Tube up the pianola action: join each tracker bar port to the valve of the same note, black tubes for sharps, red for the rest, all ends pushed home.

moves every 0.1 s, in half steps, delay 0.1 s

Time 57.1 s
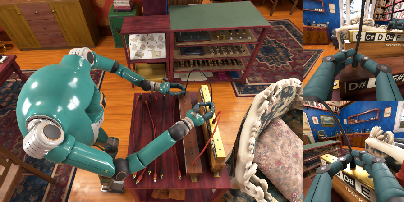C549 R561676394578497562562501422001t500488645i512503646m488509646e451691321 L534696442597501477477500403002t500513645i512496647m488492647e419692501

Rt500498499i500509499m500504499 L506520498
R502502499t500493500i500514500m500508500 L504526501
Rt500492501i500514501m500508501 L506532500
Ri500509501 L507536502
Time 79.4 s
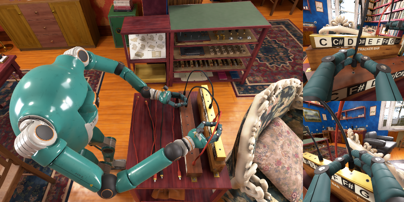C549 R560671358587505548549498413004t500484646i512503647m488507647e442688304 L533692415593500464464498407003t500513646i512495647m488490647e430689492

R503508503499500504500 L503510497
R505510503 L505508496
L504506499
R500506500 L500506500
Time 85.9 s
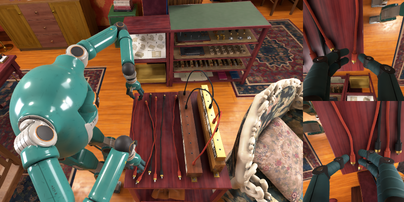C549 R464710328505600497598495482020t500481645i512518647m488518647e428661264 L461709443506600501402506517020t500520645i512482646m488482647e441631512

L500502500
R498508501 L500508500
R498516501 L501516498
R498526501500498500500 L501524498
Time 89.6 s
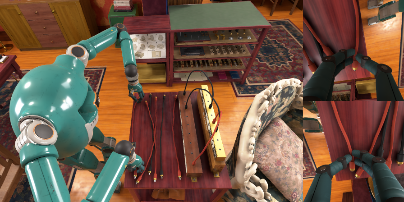C549 R466714330507600506600493495002t500488645i512504646m488509647e429649261 L463714442504600492405506530002t500513645i512496647m488492646e440633513

R538458508544504485500 L551458502453496503500
R547456511549506482500 L563458502447494503500
R554458515550508479500 L571460502444492502500
R558462521552510477500 L571462502445492497500
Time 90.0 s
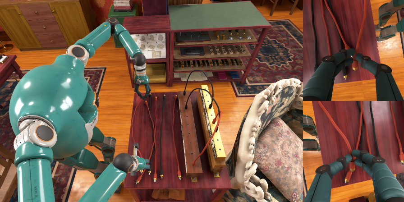C549 R475705332519591538598484488002t500488645i512504646m488509647e418642254 L474705441503591458403513523002t500513645i512496647m488492646e429627519

R556466529550512477500 L566462499447488497500e484510509
R553472541547518476500 L560462497447484497500e489516505
R552478556543524475500 L550460494449480496500
R547482568541526476500 L541458490452478493500
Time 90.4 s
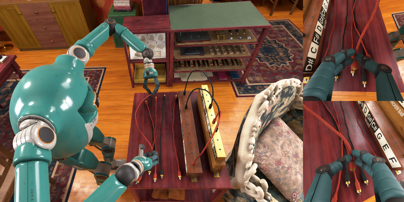C549 R488697341540567563592475469002t500488645i512504646m488509647e412645252 L489696441511567427402521505002t500513645i512496647m488492646e425629522

R541486578541528478500e496630537 L534460488455476494500e474540512
R540486580539530478500e485668565 L530460489457474494500e470552511
R541488578538534479500e483674592 L530460489459472495500e467562509
R544488579534538480500e484660617 L530458489461470495500e466566506
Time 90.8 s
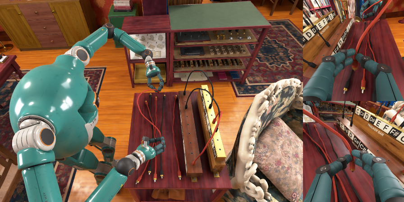C549 R498693358562538568578473443002t500488645i512504646m488509647e411670260 L497686438528540413405523480002t500513645i512496647m488492646e420637524

R545490583530540483500e488648645 L530460487465466495500e467568501
R545486585527544484500e489628670 L532456487468464497500e470566498
R546490587523546487500e490604688 L533456484472462498500e477560494
R547488590522548489500e494574700 L533456484477460498500e487548491
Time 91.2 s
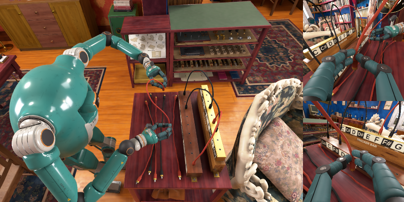C549 R508690376584515552554480418002t500488645i512504646m488509647e409702290 L504676435551517416414517451002t500513645i512496647m488492646e413651524

R545488591519548492500e501540696 L537458483477460500500
R544488587519546492500e496514693 L542460479479462500500
R540492572515538494500e488496672 L555470474484468501500e553504481
R532498553512530497500e495484626 L568482468488474501500e573494472
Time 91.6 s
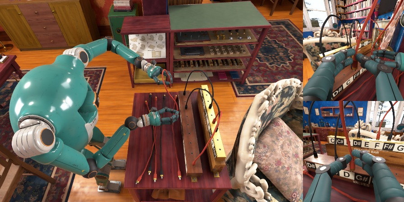C549 R519687393598503522522491403002t500488645i512504646m488509647e408712331 L513667432573504432432508427002t500513645i512496647m488492646e414658522

R524500533508522498500e510482570 L583492463492482500500e587490462
R519504515504514499500e517486530 L592504459494488500500e592490452
R518508503502510499500e515490516 L598510457498492501500
R519508501502508499500e513492515 L600510456498492501500
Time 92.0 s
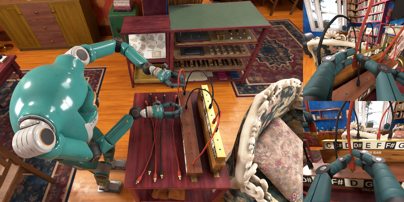C549 R524687399600500507507496400002t500488645i512504646m488509647e409709350 L532665424581500442442502419002t500513645i512496647m488492646e432657514

R517510501504508501500e514492513 L596512458499492502500
R519510501504508501500e521490506 L592514459499494502500
R521510500502506499500e525490501 L579510464498494501500
R521512500500506500500e526490497 L562514471
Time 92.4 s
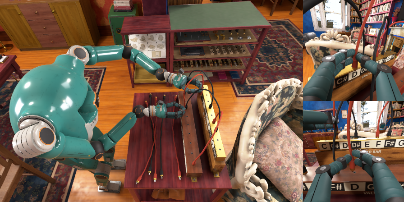C549 R528689399600500501501499400002t500487645i512504646m488508646e413707352 L553667415584499446446501416002t500513645i512496647m488492646e448660498

R517512501e522492498 L542512479500496500500
R513506500500502500500 L524508489500496500500
R508506500 L509508495
hold
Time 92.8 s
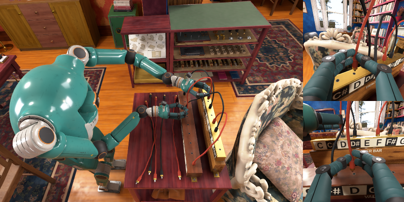C549 R532691398600500498498499400002t500487645i512504646m488508646e417705352 L561670411585499448448500415002t500513645i512496647m488492646e454664489

hold
R499506498499500504500 L500504500502500501500
R501510496500500506500 L500508500
R503510495500500506500 L501510502502500501500
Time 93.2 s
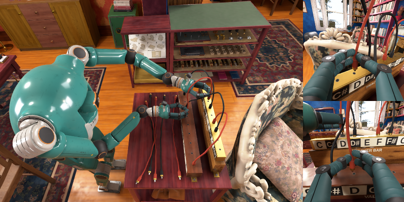C549 R532692398600502498498499400002t500487645i512504646m488508646e417705352 L561670411585500448448501415002t500513645i512496647m488492646e454664488

R503512495499500504500 L500514500
R503510497 L502510499502500501500
R506510498 L503510497
R504506501 L503506497
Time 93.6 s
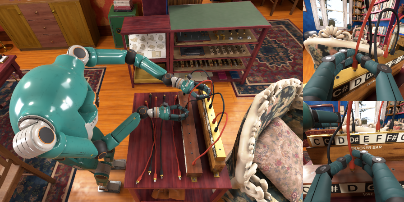C549 R533694397600504498498499400002t500487645i512504646m488508646e417705352 L562673411585502448448501415002t500513645i512496647m488492646e454664488

R502506501
hold
L500504500
hold
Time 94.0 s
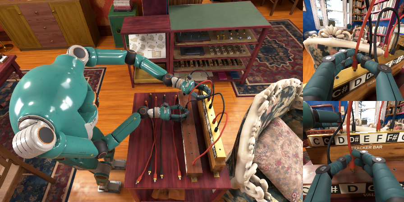C549 R533694397600504498498499400002t500487645i512504646m488508646e418705352 L562673411585502448448501415002t500513645i512496647m488492646e454664487

hold
R500506500 L500508500
R500510500 L500512500
R502516499 L502516499
R502518499 L502518499
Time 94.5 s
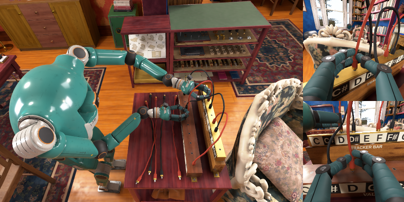C549 R533695397600504498498499400002t500487645i512504646m488508646e418705352 L562674411585501448448501415002t500513645i512496647m488492646e454665487

R502526499 L500526500
R501532498 L501532502
R503530495 L502534501
R505532494 L505532503
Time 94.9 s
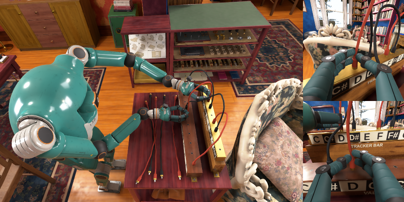C549 R533696398600502499499499400002t500487645i512504646m488509646e418705352 L562675411585500448448502415002t500513645i512496647m488492646e453668486

R503532495 L503534503
R502532493 L502532506
hold
R505528494 L505530503
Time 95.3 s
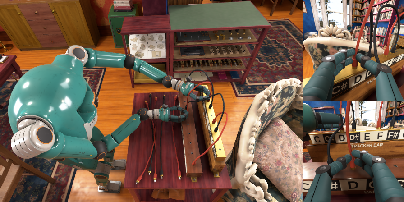C549 R533697398600501499499499400002t500487645i512504646m488509646e417705351 L561676411585499448448502415002t500514645i512496647m488492646e452670485

R507520494 L505520503
R505508494 L505508503
R505500496 L505502503
R505496496 L503496503
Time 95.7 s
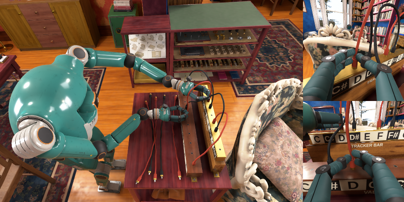C549 R533697398600503499499499400002t500487645i512504646m488509646e417705352 L561675411585500448448501415002t500514645i512496647m488492646e453668486

R505500496 L502500501
R503506497 L502506501500498500500
hold
hold
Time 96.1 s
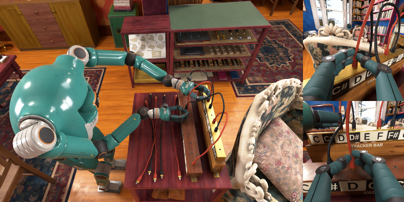C549 R533696398600504498499499400002t500487645i512504646m488508646e417705352 L562675411585501448448501415002t500514645i512496647m488492646e454667487

hold
Rt500520490i500487493m500485493 Lt500481490i500514492m500513493
R501504498t500510495i500498497m500495497 L501504502t500490495i500503496m500504497
R495504497t500498499i500510500m500506500 L495504506t500501499i500490499m500494500
R487504498t500494500i500513500m500509500 L486504510502502501500t500505500i500487500m500490501
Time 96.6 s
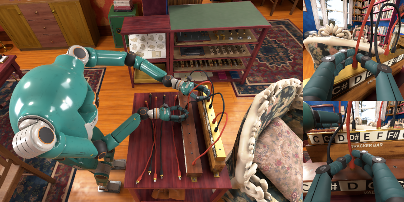C549 R533696398600504498499499400002t500487645i512505646m488509646e417705352 L562675411586501448448501414003t500514645i512495646m488492646e454667487

R475500499499500502500t500494501i500513501m500510501 L469502523507504504500t500506501i500486501m500490501
R465494502497498505500t500494501i500508501m500506501 L451496531512510505500t500507501i500492501m500494501
R457488502498496507500t500498500i500503500e471514492 L431492541519516509500i500497501
R454488499496496507500 L417494551525522514500e468376582
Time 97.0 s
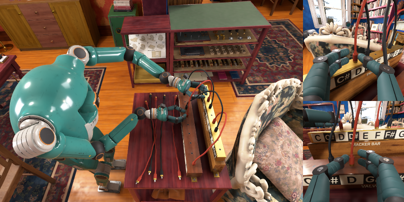C549 R528696397600506499499498400020t500481646i512518646m488518646e413707352 L555675415584506445445504416020t500519645i512482646m488482647e451660495

R454486499495494510500t500501500 L409492560530526518500t500499500e459354574
R454486501493494510500e483510484 L406492563535528519500e449360561
R456488500493494512500e495510474 L404496563535530521500t500498500
R458488498493494512500e494508479 L403494561535530521500
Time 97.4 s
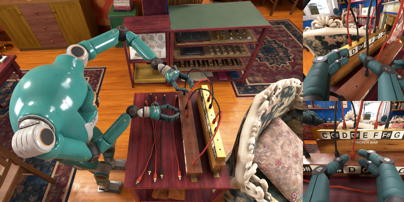C549 R518693398599513503504494400020t500481645i512518646m488518647e407709349 L535674427571528435430514430021t500520645i512481647m488482647e442632511

R457488494493494512500e487506485 L406494556535528521500
R456492484490492517500e485508486 L412500548535526521500
R457494467488488522500e492508473 L422506533535522519500
R459502445484486530500e499508461 L434518517535516519500
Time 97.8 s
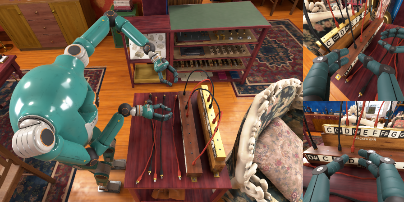C549 R508690396597524507510489401020t500481646i512518646m488518647e405711345 L515673439552554434416518449020t500519645i512481647m488482647e428614518

R459506424480482537500e511504451 L447526503533510520500
R459510410477478542500e522500446 L456534492532504518500
R458512404477476544500e532496445 L461538486532502516500
R459512402476476547500e541490448 L462538484530502516500
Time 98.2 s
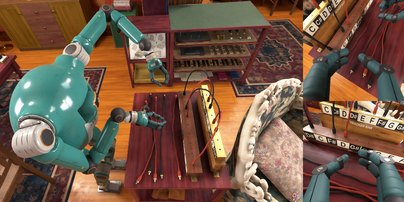C549 R498692381586549514527479406020t500481646i512518646m488518647e407712334 L502679441538575446410517460020t500519645i512481647m488482647e427606517

R459512402474476547500e547484453 L460538485530502516500
R461512409477476542500e550478444 L462536484529502514500
R471510429483480534500e561464395 L471530488522500512500
R480506445487488527500e561448374 L481520491515500510500
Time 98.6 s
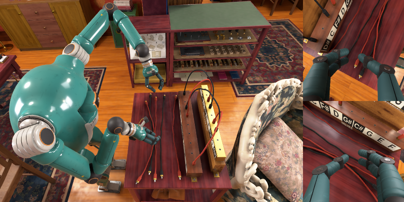C549 R488695360562577517552476418020t500481646i512518646m488518647e415709322 L493688438528589463408515465020t500519645i512481647m488482647e434603511

R485504454488490522500e549442388 L483516492512500507500e521500486
R484506459489490520500e533444407 L482516495512500507500
R480508452488488522500e525440407 L479522492515502508500
R472512431482482532500e518424399 L471528488522502510500
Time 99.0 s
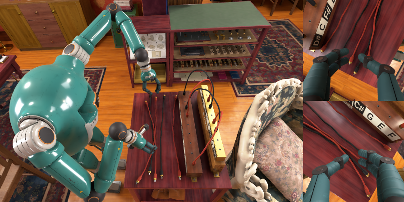C549 R483697349546588513563478426020t500481646i512518646m488518647e426698298 L488692436523594473407513466020t500519645i512481647m488482647e439602507

R467520416478478540500e509414395 L466538483527502515500
R465528416478480540500e497412405 L466544483527502515500
R469536428483482534500e489420420 L469550488525500514500
R476540445487486527500e487432439 L477546492520500513500
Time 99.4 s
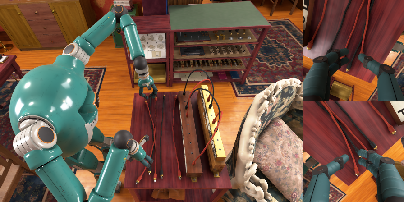C549 R476701332521598503577486438020t500481646i512518646m488518647e427680276 L482700434513599491405510470020t500519645i512481647m488482647e450602497

R482540459489490520500e490448459 L483542492515500510500
R488528474493492512500e493466477 L490530495508500506500
R492520486498496507500e497484488 L493520498506500505500
R496508495499498502500e498494494
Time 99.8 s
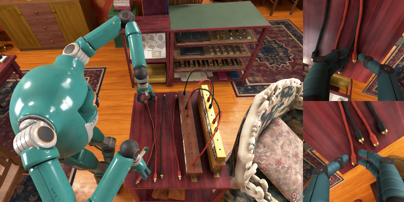C549 R471709322505600496584494446020t500481646i512518646m488518647e425669266 L477709432506600502404506471020t500519645i512481647m488482647e458605488

R499502498
R500498500500500500500
R500502500
L497502505
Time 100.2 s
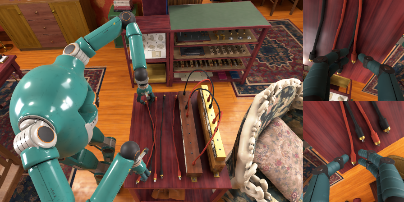C549 R471710321504600495584494446020t500481646i512518646m488518647e425668265 L477709432505600504404506471020t500519645i512481647m488482647e459605487

L494502514
L489506526
L485512536
L485516534
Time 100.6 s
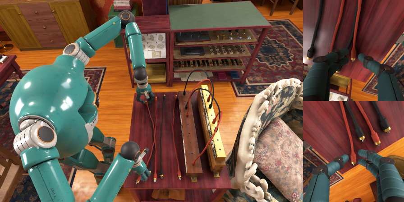C549 R471710321504600495584494446020t500481646i512518646m488518647e425668266 L476710435505600504404506471020t500519645i512481647m488482647e457606489

L491522519
L496524507
L496518499
L493510496
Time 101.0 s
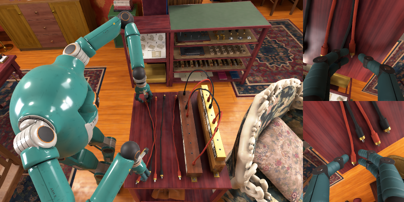C549 R471710321504600495584494446020t500481646i512518646m488518647e425668266 L473715440505600503404505471020t500519645i512481647m488482647e456608493

L486504494
L479502492i500501499
L479500492i500502499
L486494494t500502501
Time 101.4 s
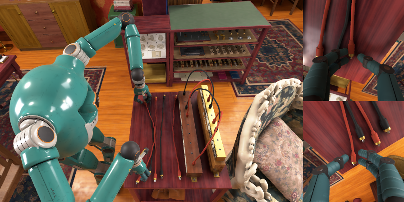C549 R471710321504600495584494446020t500481646i512518646m488518647e425668266 L471715439505600503404506471019t500518645i512481647m488482647e456609492

L497486497
L507478494i500501500
L514480477e508484483
L517486466e518488468
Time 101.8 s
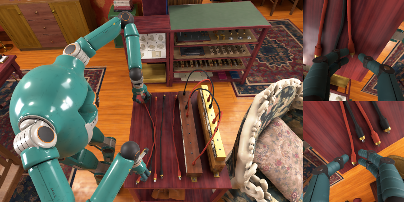C549 R471710321504600495584494446020t500481646i512518646m488518647e425668266 L470713438505600503404506471020t500519646i512482646m488482647e456608492

L515492464
L509496472
L502496487
Li500499500
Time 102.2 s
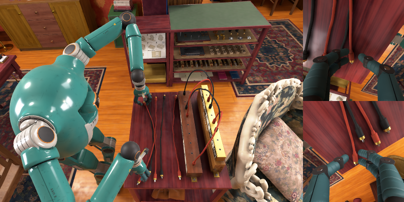C549 R471710321504600495584494446020t500481646i512518646m488518647e425668265 L473711431505600504404505471020t500519646i512482646m488482647e459606486

L500500500
hold
hold
hold
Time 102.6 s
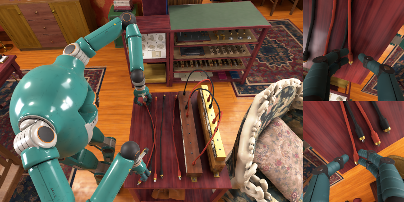C549 R471710321504600495584494446020t500481646i512518646m488518647e425668266 L473710430505600503404505471020t500519646i512482646m488482647e459606486

hold
hold
L500502513500492500500
L501504525500486500500
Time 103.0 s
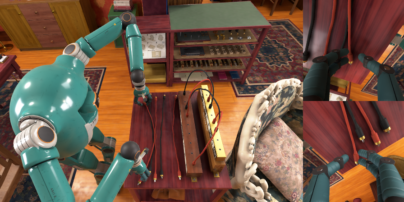C549 R471710321504600495584494446020t500481646i512518646m488518647e425668266 L473710430505600503404505471021t500519646i512482646m488482647e459606486

L500512527500486500500
L498522521500488500500
L499524511500492500500
L498520501
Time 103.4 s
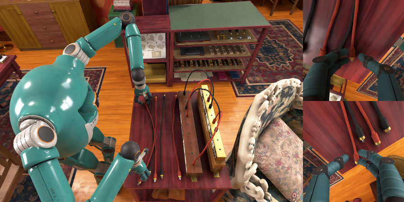C549 R471710321504600495584494446020t500481646i512518646m488518647e425668266 L472713435504600504408505462021t500519646i512482646m488482647e458608490

L490512495
L483504492
L483498492
L488492493i500501500
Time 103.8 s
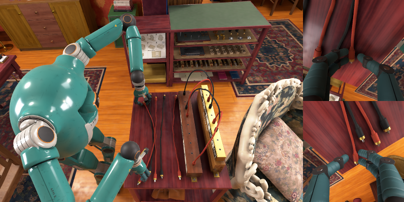C549 R471710321504600495584494446020t500481646i512518646m488518647e425668266 L471715435504600504408506460019t500517645i512481646m488482647e459610489

L502482491e500484492
L511474486
L515478479
L512488476
